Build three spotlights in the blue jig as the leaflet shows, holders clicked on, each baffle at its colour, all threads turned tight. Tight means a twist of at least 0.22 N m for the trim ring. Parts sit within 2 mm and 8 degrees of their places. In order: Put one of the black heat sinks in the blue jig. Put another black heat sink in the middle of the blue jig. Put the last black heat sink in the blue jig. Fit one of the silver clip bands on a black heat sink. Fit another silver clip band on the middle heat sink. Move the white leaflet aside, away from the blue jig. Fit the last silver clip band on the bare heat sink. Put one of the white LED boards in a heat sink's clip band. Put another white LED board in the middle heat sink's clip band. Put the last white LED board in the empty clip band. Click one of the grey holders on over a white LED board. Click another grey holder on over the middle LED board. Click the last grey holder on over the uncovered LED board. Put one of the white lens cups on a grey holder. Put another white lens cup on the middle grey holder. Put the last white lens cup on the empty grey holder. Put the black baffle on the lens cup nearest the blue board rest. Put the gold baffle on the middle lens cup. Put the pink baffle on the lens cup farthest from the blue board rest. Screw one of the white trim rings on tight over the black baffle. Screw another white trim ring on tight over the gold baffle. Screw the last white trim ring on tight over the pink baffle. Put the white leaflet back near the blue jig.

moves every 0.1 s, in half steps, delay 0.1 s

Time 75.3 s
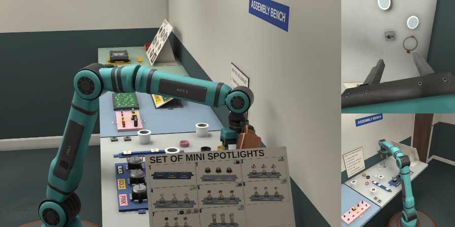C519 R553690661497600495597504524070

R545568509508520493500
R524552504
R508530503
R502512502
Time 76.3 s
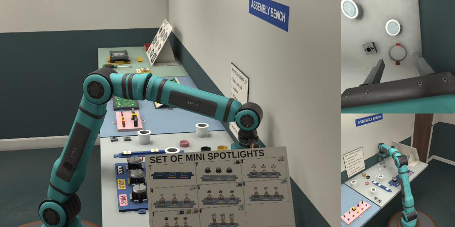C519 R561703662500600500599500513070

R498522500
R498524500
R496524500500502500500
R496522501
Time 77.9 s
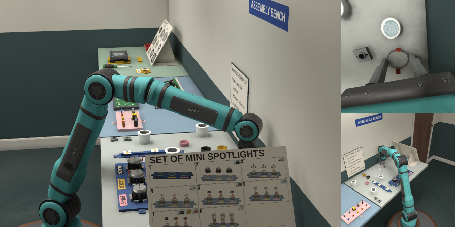C519 R561712662500600500599500511053

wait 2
R498480500500500500504
R492460499500498500500
R472434495500488498500
R447420490500476498500
R418422483498460500500
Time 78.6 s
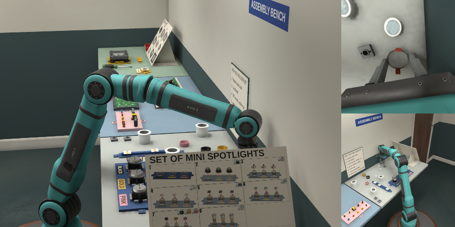C519 R558706662500600500599500515053

R394438477498448500500
R381454475500436500500
R374464475500428500500
R372472473499422502500
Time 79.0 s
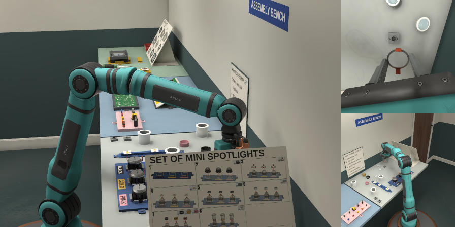C519 R543696658500600500591500541053

R370478472499418502500
R369482470500414500500
R368484471500412500500
R368486474500412500500
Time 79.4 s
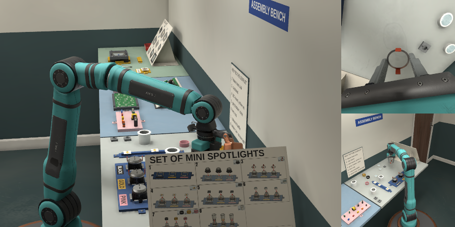C519 R521692653500600500561500579053

R369488474498414501500
R369492472498416501500
R368494471500420500500
R369498472500426500500
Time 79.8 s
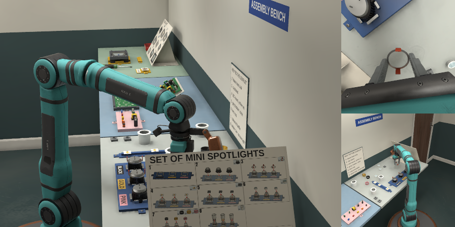C519 R499691648500600500514500599053

R372502472500434502500
R380510475500446502500
R396518478500458502500
R425522485499474502500
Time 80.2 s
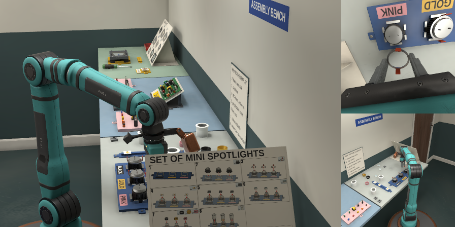C519 R477691643500600500473500596053

R452524492
R477518498
R489508500500498500500
hold
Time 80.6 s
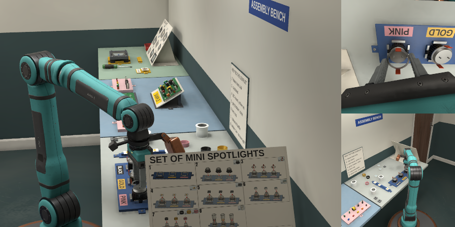C519 R467696641500600500462500592053

R497498501
hold
hold
hold
hold
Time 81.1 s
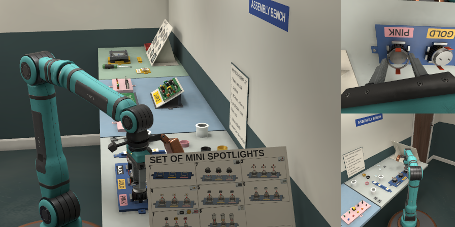C519 R467696641500600500461500592053

R498498499
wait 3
R497500501498502499500
R497504501
R499504502500504500500
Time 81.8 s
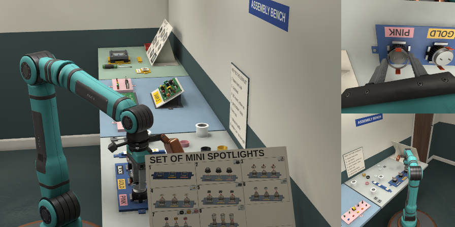C519 R467696641500600500462500592053

R499504502500504500500
R499506502500504500500
R497508503
R497510503500502500500
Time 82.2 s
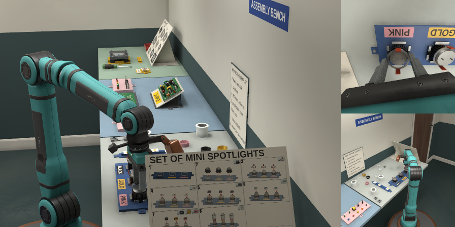C519 R467698641500600500464500593053

R497512501
R497512501
R497514501
hold
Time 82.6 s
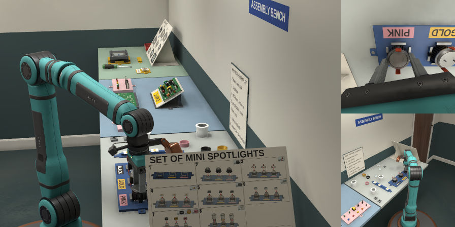C519 R467700641500600500464500593053

hold
hold
hold
R497498501500500500512
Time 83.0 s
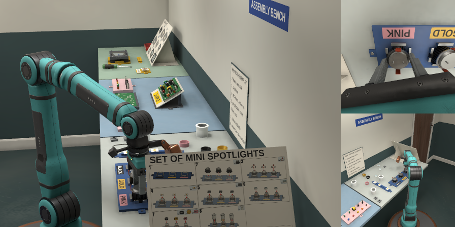C519 R467701641500600500464500593053

hold
hold
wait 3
R499482502
R499464504
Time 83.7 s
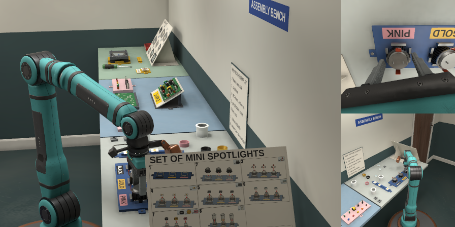C519 R467701641500600500464500593065

R495440513501498498500
R491428529501494498500
R486432563500484500500
R482446596500472500500
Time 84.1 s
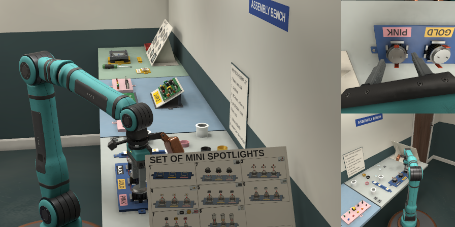C519 R466693643500600500463500593065

R476466618500462500500
R474482623500458500481
R475496619500454500500
R477502614500454500500
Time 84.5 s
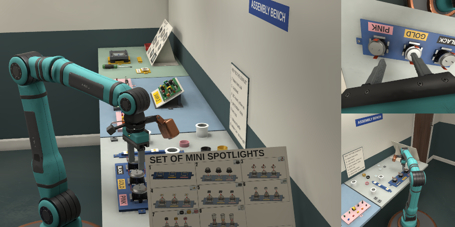C519 R463686663500600499443500582046

R477506608503452500500
R479508604503452500500
R479510600503452500500
R480510596502454499500
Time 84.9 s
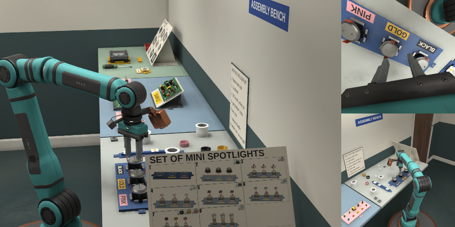C519 R459687681500600499422500563046

R480512597502454499500
R479512597502454499500
R479516598503452501500
R480516600503452501500
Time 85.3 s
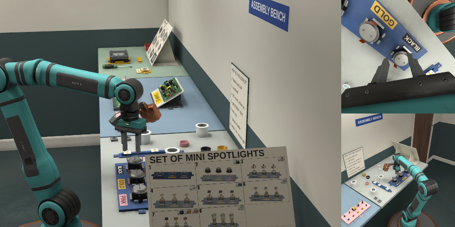C519 R457689696500600499409501542046

R480518604503452501500
R480520608502454499500
R478524613502454500500
R477530617502456500500
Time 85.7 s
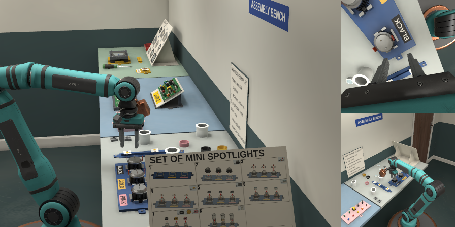C519 R453692714500600499401500515046

R477536610502460500500
R479544600502468500500
R487544573504478500500
R492542545
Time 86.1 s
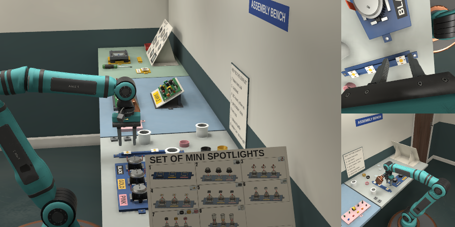C519 R449699734500600499401500489046

R496528520
hold
R500504502
R500500502500500500500
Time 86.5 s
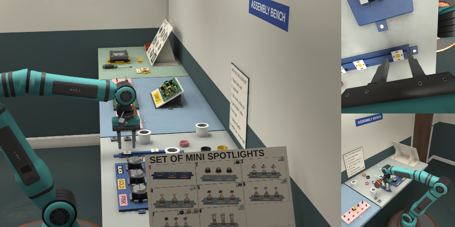C519 R449704738500600500401500486046

hold
hold
R500512500
R500524500
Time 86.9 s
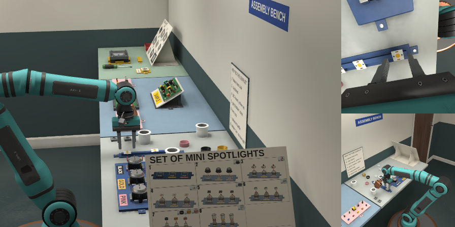C519 R449704739500600500401500486046

R500530500
R498526500
R498516500
hold
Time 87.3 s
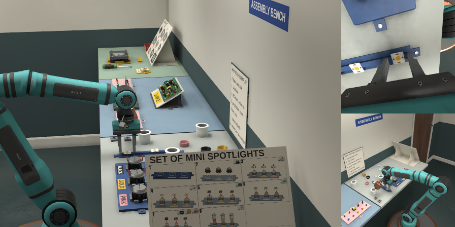C519 R449708739500600500401500486046

hold
R500502500500500500475
hold
hold
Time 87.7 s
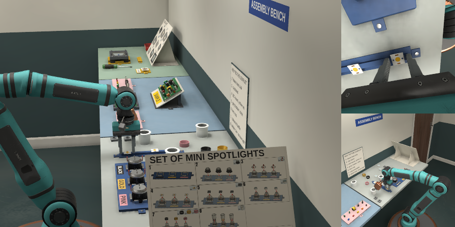C519 R449709738500600500401500486030

hold
hold
hold
R500498500
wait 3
R500500500500500500525
hold
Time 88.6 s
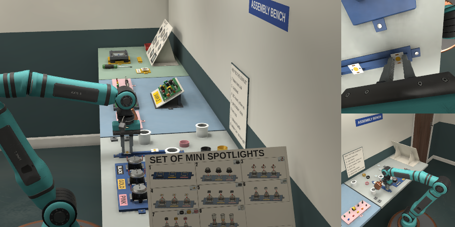C519 R449708739500600500401500486021

hold
R498498500
R498494500
R498486500
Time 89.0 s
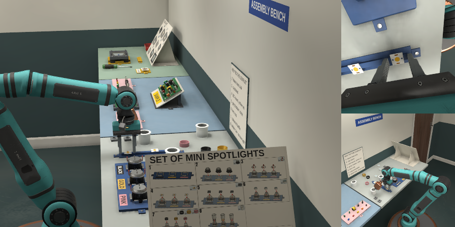C519 R449709739500600500401500486046

R498478500
R500474500
R500476500
hold
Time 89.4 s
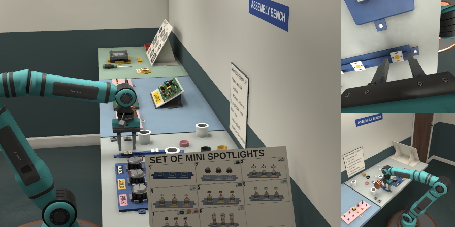C519 R449705739500600500401500486046

hold
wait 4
R500498498
hold
hold
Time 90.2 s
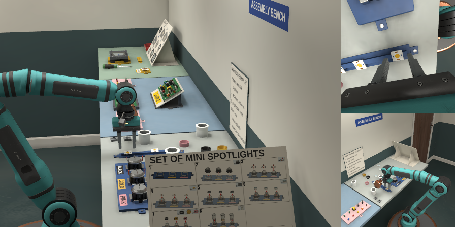C519 R449704738500600500401500486046

hold
R500494498500502500500
R500490498
R502494500500504500500
R502502500
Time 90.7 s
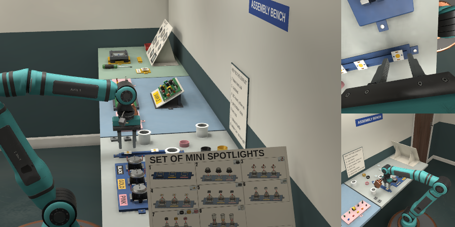C519 R449703738500600500401500488046

R502506500
hold
hold
hold
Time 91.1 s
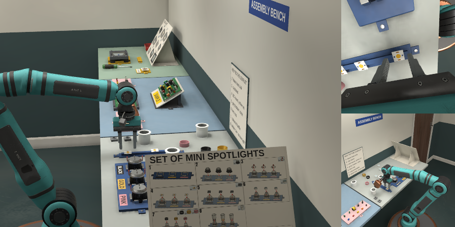C519 R449704738500600500401500488046

R498512500
R498524500
R498530500
R498526500
R498516500
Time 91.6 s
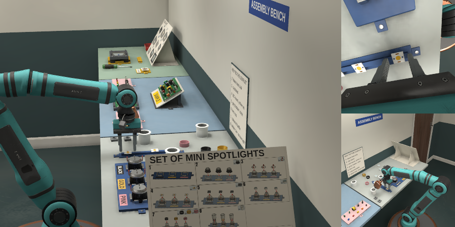C519 R449708738500600500401500488046

hold
hold
R500502500500500500475
hold
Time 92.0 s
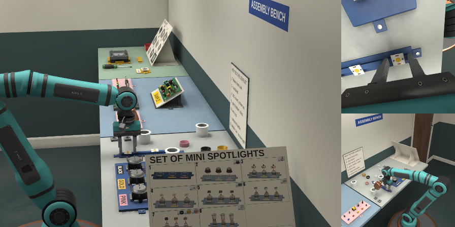C519 R449709738500600500401500488046

hold
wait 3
R500498500
hold
hold
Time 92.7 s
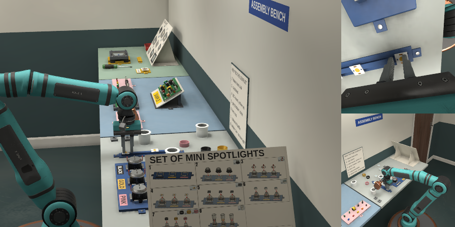C519 R449709738500600500401500488021

hold
R498500500500500500525
hold
hold
